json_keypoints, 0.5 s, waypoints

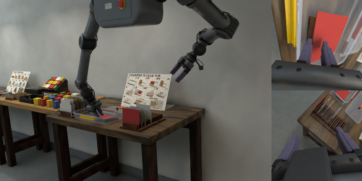R 390 71 1141, -39 56 -74, 53 79 32, 94. L 201 615 851, 47 6 -88, 87 11 48, 26. Base. Camera -917 -1040 1398, 65 73 -19, 74 -67 -6
{"right": {"points": [435.8, 4.3, 1229.7, 359.5, 26.3, 1123.2, 419.7, 116.0, 1159.6]}, "left": {"points": [144.9, 607.0, 956.1, 221.5, 617.3, 861.5, 181.5, 612.1, 839.7]}, "base": [0.0, 0.0, 0.000]}

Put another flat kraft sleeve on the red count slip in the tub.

{"right": {"points": [435.6, 4.2, 1229.6, 359.3, 26.2, 1123.2, 419.5, 116.0, 1159.6]}, "left": {"points": [119.9, 647.0, 1085.5, 150.6, 651.7, 967.7, 109.3, 645.9, 964.2]}, "base": [-0.1, 0.0, 0.000]}
